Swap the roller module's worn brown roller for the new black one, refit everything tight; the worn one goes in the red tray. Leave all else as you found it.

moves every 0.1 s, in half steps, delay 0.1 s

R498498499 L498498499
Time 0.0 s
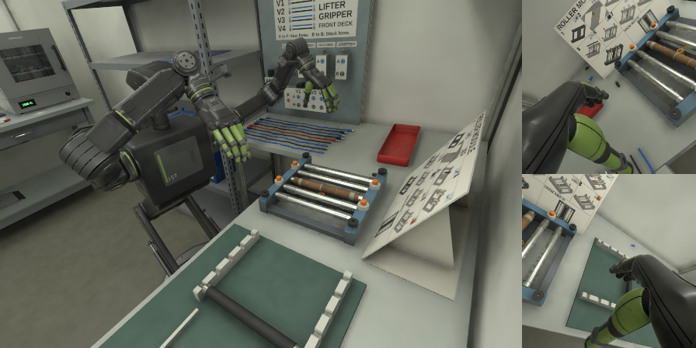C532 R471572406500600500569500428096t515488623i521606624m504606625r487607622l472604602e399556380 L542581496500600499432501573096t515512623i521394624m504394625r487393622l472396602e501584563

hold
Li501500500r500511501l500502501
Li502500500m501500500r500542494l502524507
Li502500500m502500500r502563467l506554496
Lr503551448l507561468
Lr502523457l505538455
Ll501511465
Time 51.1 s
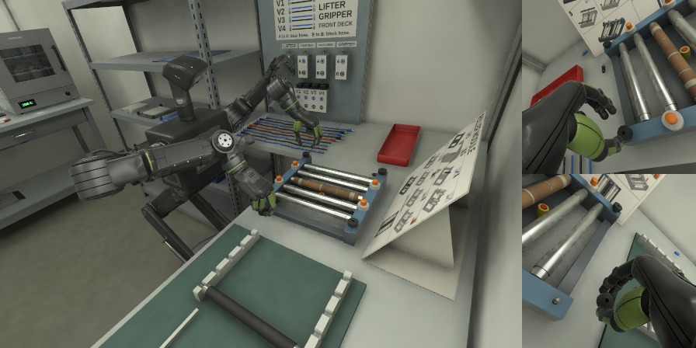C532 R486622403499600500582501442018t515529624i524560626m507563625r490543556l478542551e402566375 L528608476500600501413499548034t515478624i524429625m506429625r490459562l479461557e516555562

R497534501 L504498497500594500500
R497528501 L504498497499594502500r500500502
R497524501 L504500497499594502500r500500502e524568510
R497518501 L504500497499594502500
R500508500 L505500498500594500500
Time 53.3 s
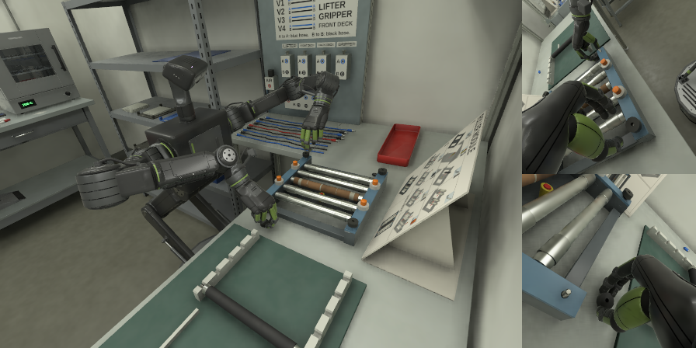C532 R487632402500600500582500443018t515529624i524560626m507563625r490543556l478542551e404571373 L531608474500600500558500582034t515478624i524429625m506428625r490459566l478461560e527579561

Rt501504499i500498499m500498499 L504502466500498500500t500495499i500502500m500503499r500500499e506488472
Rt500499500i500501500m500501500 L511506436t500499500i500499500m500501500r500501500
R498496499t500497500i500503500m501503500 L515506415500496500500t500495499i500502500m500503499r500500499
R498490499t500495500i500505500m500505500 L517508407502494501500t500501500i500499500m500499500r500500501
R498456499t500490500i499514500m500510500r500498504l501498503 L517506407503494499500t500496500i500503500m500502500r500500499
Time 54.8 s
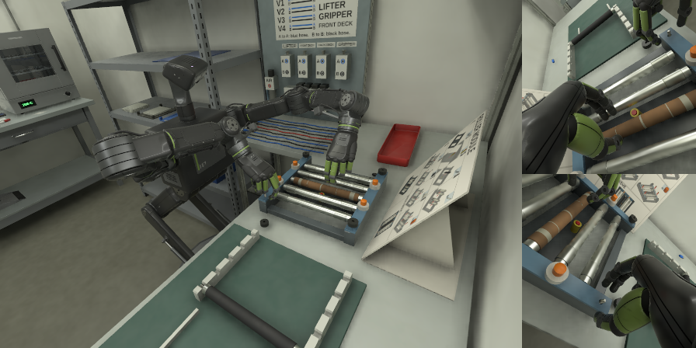C532 R488619421500600500581500442038t515520624i524573626m507573625r490541565l478540558e414559381 L541613425497600502550500586030t515475625i524431625m506430626r490460567l478461560e526578509

Rl501500501
R499498502
hold
Rt500505500i500494500m500496500
Rl500499500
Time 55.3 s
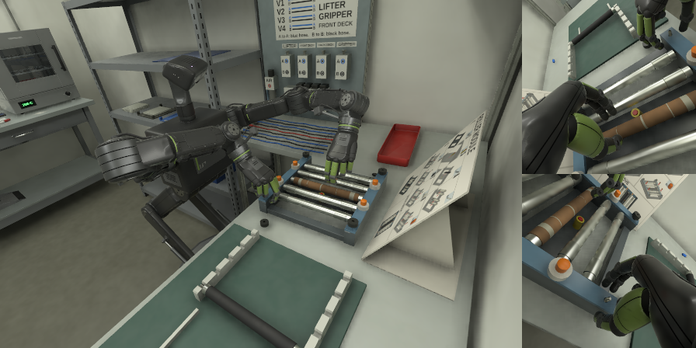C532 R488622421500600500582500442038t515520624i524573626m507573625r490540566l479540559e415560381 L541613425497600502550500586030t515475625i524431625m506430626r490460567l478461560e526578509

Rt500505500i500493500m500495501
Rt500505500i500493500m500495501
Ri500493500m500495500
Rt500500499i499498499m500494499
Rt500505499i499495499m499497499
Rt501514497i498492498m499495498r500500498l500501499
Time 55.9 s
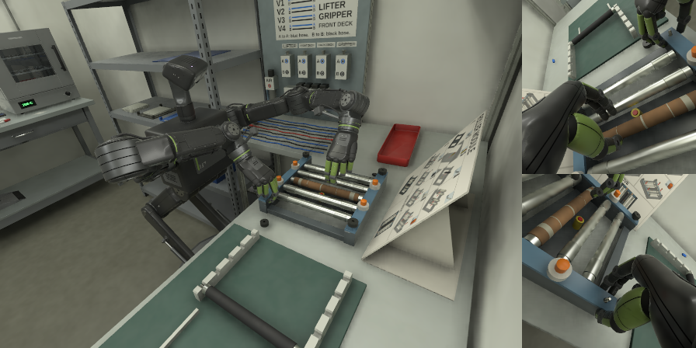C532 R489622421500600500581500442025t515524625i524565626m507565626r490540566l479539559e415560381 L541613425497600502550500586030t515475625i524431625m506430626r490460567l478461560e526578510

Rt502522494i498488497m499492497r500500497l501500497
Rt502523493i498487496m500490496r500500497l501501497
R497496501t502523493i498486496m500489496r500500497
R499488502496500503500i498486495r500500497l501500498
R498476504491500504500r500500497l500500498 L499500502
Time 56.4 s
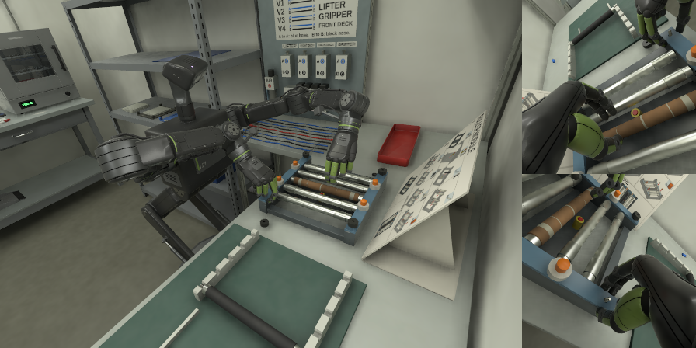C532 R488622421499600500581500442022t515527624i524564626m507565626r490540562l479540556e415560381 L541613425497600502550500586030t515475625i524431625m506430626r490460567l478461560e526578510

R494470511490502506500r500500497l500500498e509470525 L499514502
R487472516492508507500 L499528502
R475482525495514504500r500501497l500501498 L498536504
R463488535497518501500t502520493i498484495m499487494l500501498 L496534503498498499500e507510508
R462496534498520499500 L497530501
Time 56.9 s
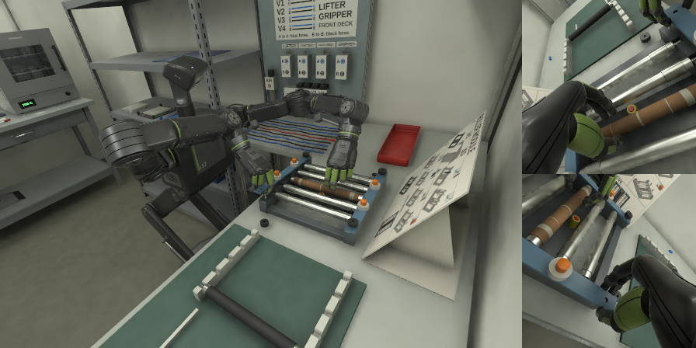C532 R485616424495600494577500436022t515528624i524565626m507565626r490540558l479540553e417553387 L541619425497600502550500587030t515475625i524431625m506430626r490460567l478461560e527580510

R464502530501520498500t502522493i498485496m499489495r499501499l500501499 L499524502
R472514524505514498500 L500522500
R481522515507510495500 L500518500
R488524505508504493500i498487496r500501499 L497518501
R493518501506500494500 L497516501m500501499
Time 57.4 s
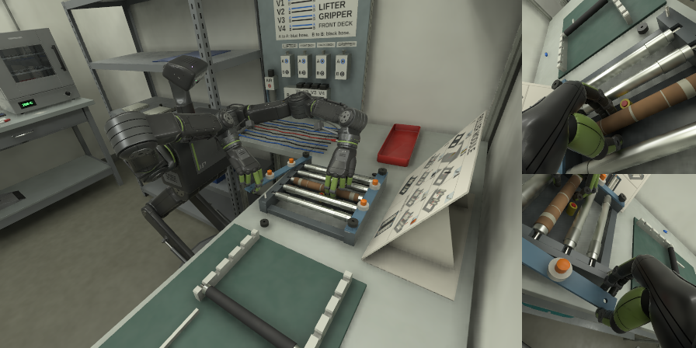C532 R477620431497600498567500426022t515526624i524564626m506564625r490541557l478542552e420550390 L542626425497600501549500587030t515475625i524431625m506430626r490460567l478461560e529583512

R496510500505500496500 L497510501
L497506501501500498500m500498500
R498498499500500500500
Lm500496501
R499498502t501518495i499490497m500493497r500501499 Lt500495500i500504500m500497501
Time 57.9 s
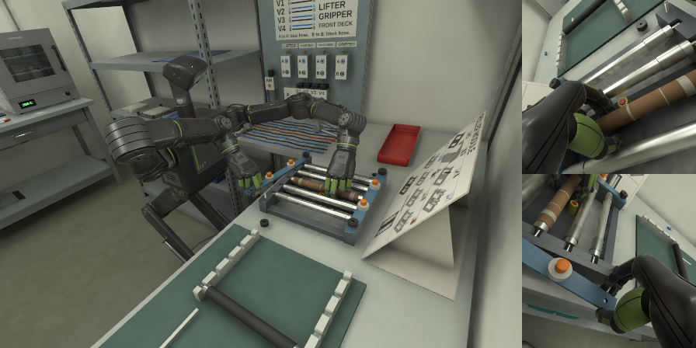C532 R477622431500600500567500426022t515526624i524564626m506564625r490542556l478542551e419552388 L542627425498600501549500587027t515474624i524431625m506433624r490460567l478461560e529584513

Rt500506499i500497499m500498499r500501500 Lm500498501
Rt500499500i500501500m500501500r500499500 Lt500495500i500505500
Rt500497500i499503500m500503500r500499500 Lt500495500i500505500
Rt500495500i499505500m500505500 Lt500495500i500505500
Rt500493500i499511499m500508500r500500503l500499501 Lt500495500i500499500
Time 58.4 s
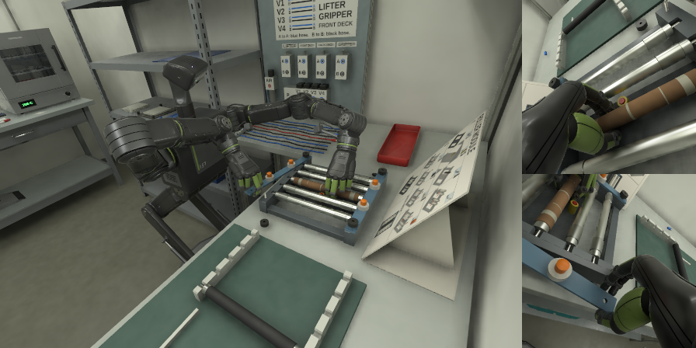C532 R477622431500600500567500426028t515524625i524566626m507567625r490542556l478542551e419552388 L542628425498600501549500587018t515468625i524436626m506434625r490460567l478461560e529584513

Rt500496500i500507499m500506500r500499504l500498505 Lt500495500
Rt500499500r500499508l500499504 Lt500499499i499502499m500499500r500500499
Ri500499500 Lt501490497i499508499m500504499r500500498l501500499
Ri500499500l500500502 Lt502482493i498512497m500508497r500500497l501500497
Rt500501500r500500502 Lt503476490i498514496m500510496r500500497
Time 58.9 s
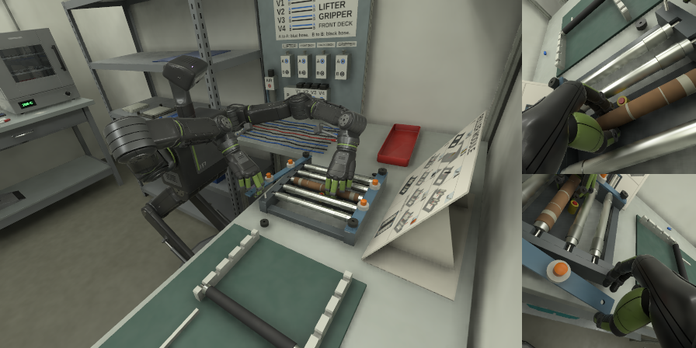C532 R477622431500600500567500426039t515520625i523574625m507574625r490540564l478540556e419552388 L542628425498600501549500587011t515463624i524438625m506436624r490460565l479461559e529584513

R497496501 Lr500500497l501500497
R497490501l501500502 Li498512496r500500497l501499497
R496464498 Lt502483493m500503500r500500497
R493438492500498500500 Lr500500497l500500498
R481436472500492500500l500499501e437492482 Lr500499497l500500498
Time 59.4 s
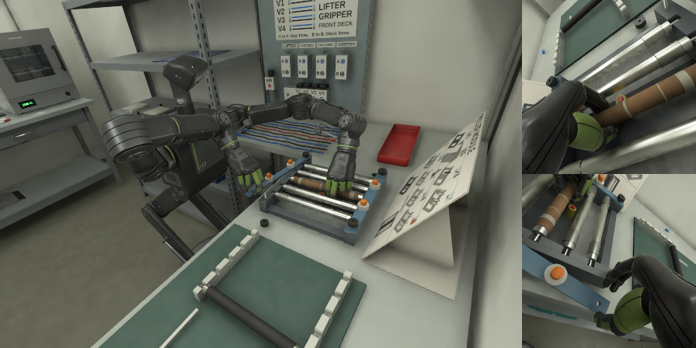C532 R477617431500600500567500426038t515520625i523573625m507574625r490540566l479540559e418551388 L542629425498600502549500587000t515457622i523442625m506443622r490460561l479460554e529585513

R466448448500486500500 L496490500500500500500t502482493i499512496m499503499l500500498
R457466432500484500500 L493484501505500503500
R456478429500482500500 L488482505511500506500i498513495r500499498l500499499
R464486440500484500500 L481484510513500505500
R471490456500488500500 L478484516512502502500m500503498l500499499
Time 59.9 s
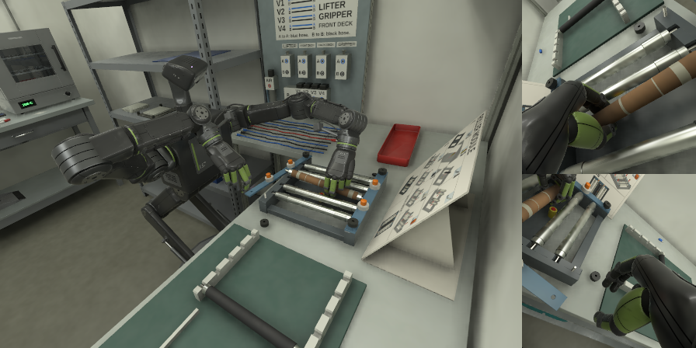C532 R468606415500600500577500436038t515520625i523573625m507574625r490540566l478539559e395557379 L540626426495600507549496587000t515455622i523443624m505445622r490458557l479460552e528583511

R478490465500492500500 L485476515509502500500i498512496r499499499l500499499
R481490472500492500500 L493466510504500500500
R488494485 L497452505
L498444504e489472492
L499446502e486472488
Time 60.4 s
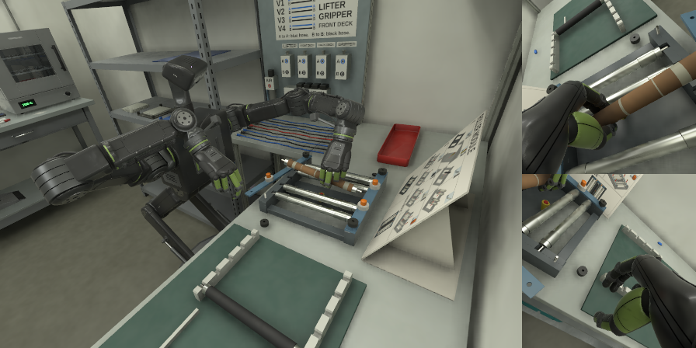C532 R463605407500600501581500442038t515520625i523573625m507574625r490540566l478539559e382566375 L537618428495599512550492586000t515455622i523444624m505445621r490457557l478459551e527579510

L499450502e487478486
L499454502e489482487
L499460502
L499474502
hold
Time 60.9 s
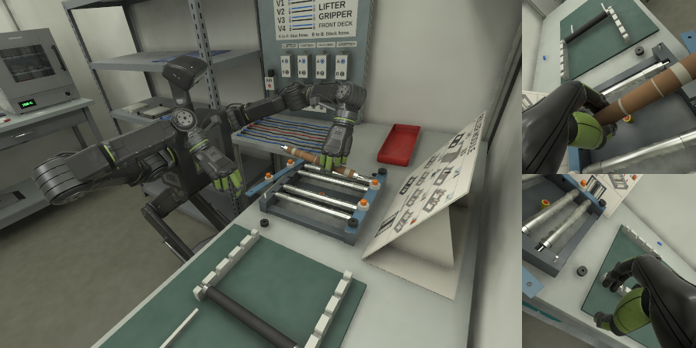C532 R463605407500600500581500441038t515520625i523573625m507574625r490540566l478539559e382566375 L537606428495599512550492586000t515455622i523444624m505445621r490457557l478459551e524573508

L498498504t502486494m500503499
hold
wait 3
L500496504
R500496504 Lm500504498
L500496504
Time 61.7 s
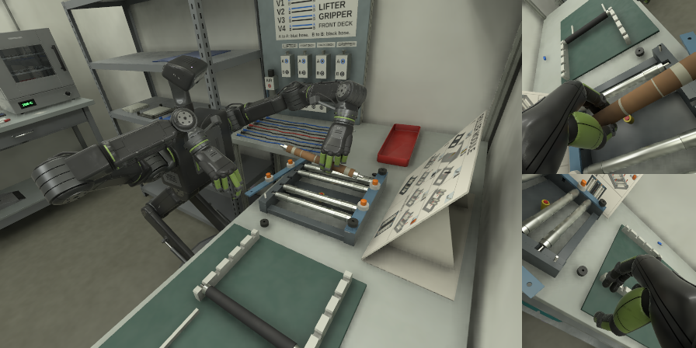C532 R463605407500600500581500441038t515520625i523573625m507574625r490540566l478539559e382566375 L537606428495599512550492586000t515455622i523444624m505446622r490457557l478459551e524573507

hold
hold
hold
B503497499
B512489496
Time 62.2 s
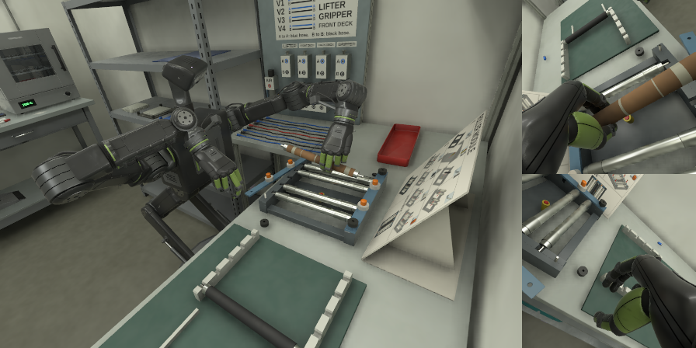C532 R463605407500600500581500441038t515520625i523573625m507574625r490540566l478539559e383565375 L537606428495599512550492586000t515455622i523444624m506446621r490457557l478459551e524573508

Lt501487495 B524478493
B531471490
B531472490
R499502497500500500500 B523479492
Lt502486494m500504497 B511490496
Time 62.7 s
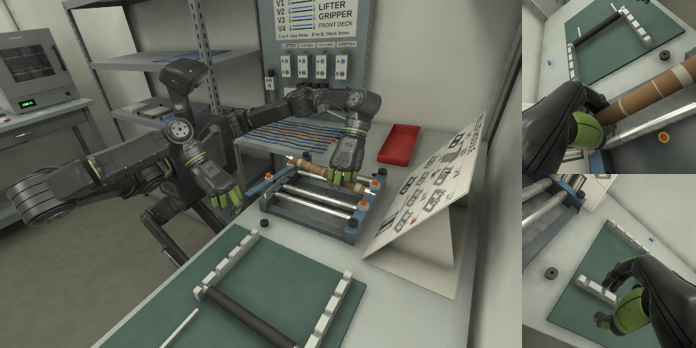C532 R465605386500600501579501439038t515520625i523573625m507574625r490540566l478539559e383566360 L539607405495599513553491585000t514456622i523444624m506446621r490457557l478459551e528573488

R496490520
hold
hold
hold
hold
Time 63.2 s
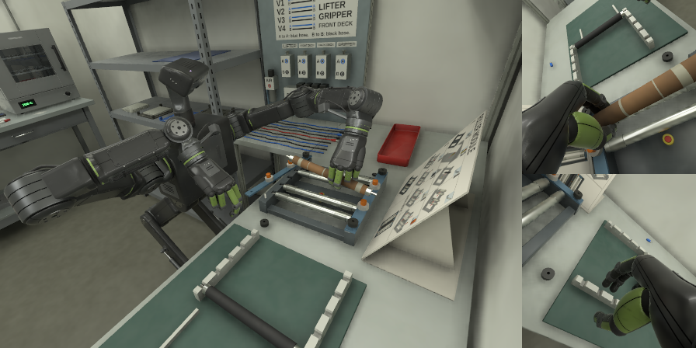C532 R464604387500600499579500439038t515520625i523573625m507574625r490540566l478539559e383565357 L539606406496599512553492585000t515455622i523444624m506447621r490457556l478459551e529572485

hold
hold
hold
hold
L523498530498488499500
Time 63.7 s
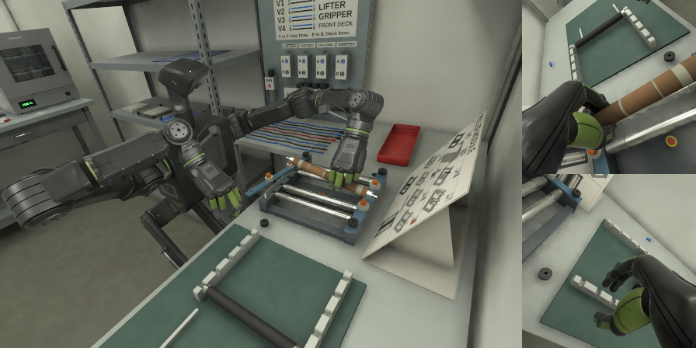C532 R464605386500600500579500439038t515520625i523573625m507574625r490540566l478539559e383565356 L539606405496599513553492585000t515455622i523444624m506447621r490457556l478459551e528573484

L549498557494474499500
L565496578492468498500t502487495i498512496m500505497r500499499
L567496583492466498500e521498597
L565496582492464498500e513498595
L563496581494464499500e508504588
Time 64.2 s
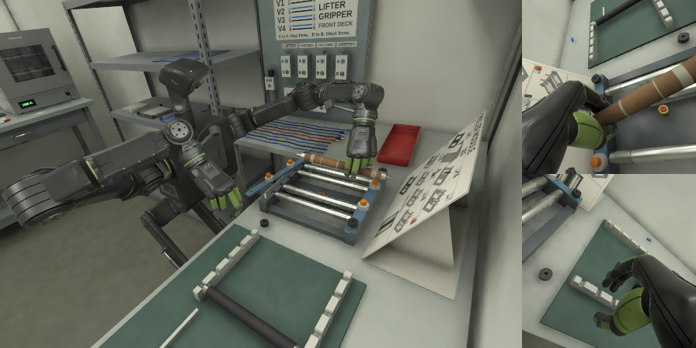C532 R465605387500600500579500439038t515520625i523573625m507574625r490540566l478539559e383565356 L554606421495600506529496596000t515456622i523445625m506447621r490457556l478459551e534573504

L564498579494466499500e503506581
L564496579492466498500
L566496580492464498500
L566496580495464497500
L564496579495466497500e488508561
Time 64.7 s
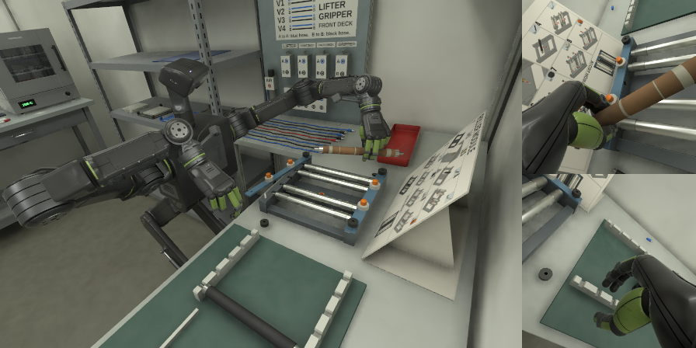C532 R465605386500600500579500439038t515520625i523573625m507574625r490540566l478539559e383565356 L572606442496600497496503600000t515456622i523445625m506447621r490457556l478459551e535575526

L563498578493466496500e488506557
L563496578493466496500e489512551
L564496579495464497500e488510544
L564496579496464495500e488508539
L564496577497466494500e486508535
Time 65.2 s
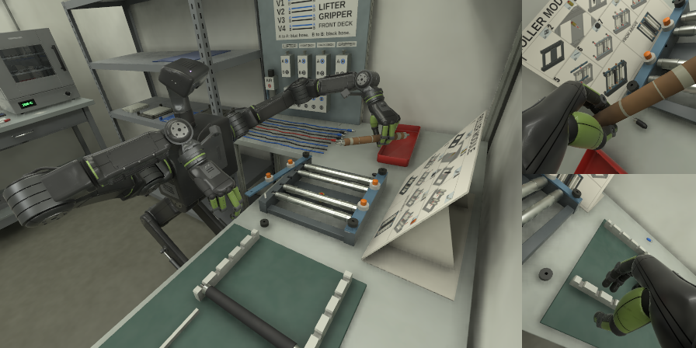C532 R465605387500600500579500439038t515520625i523573625m507574625r490540566l478539559e383565356 L591606463501600491463509593000t515456622i523445624m506447621r490457556l478459551e532578541

L562498576497466492500e489508530
L562496576497464492500t503486494m499505496e489504526
L563496578497464492500
L561494577497466492500
L562496576497466492500
